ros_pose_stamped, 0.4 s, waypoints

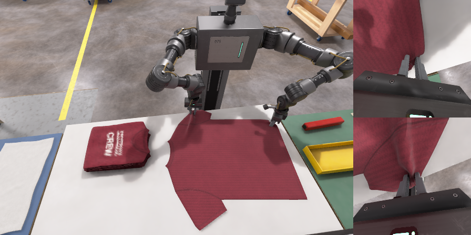R 321 -193 14, 0 0 -100, -9 -100 0, 17. L 411 307 14, 0 0 -100, -87 49 0, 16. Base. Camera 1098 -256 956, -61 -4 -79, -2 100 -3
right_pose: {position: {x: 0.3213, y: -0.1928, z: 0.0143}, orientation: {x: -0.999, y: 0.045, z: -0.002, w: 0.000}}
right_gripper: {position: 0.0169}
left_pose: {position: {x: 0.4115, y: 0.3069, z: 0.0145}, orientation: {x: -0.507, y: 0.862, z: -0.001, w: 0.002}}
left_gripper: {position: 0.0161}
base: {forward: 0.0000, left: 0.0000, turn_left: 0.000}

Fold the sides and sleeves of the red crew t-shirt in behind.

right_pose: {position: {x: 0.3224, y: -0.1881, z: 0.0121}, orientation: {x: -0.999, y: 0.045, z: -0.001, w: 0.001}}
right_gripper: {position: 0.0078}
left_pose: {position: {x: 0.4171, y: 0.3049, z: 0.0117}, orientation: {x: -0.507, y: 0.862, z: -0.001, w: 0.002}}
left_gripper: {position: 0.0077}
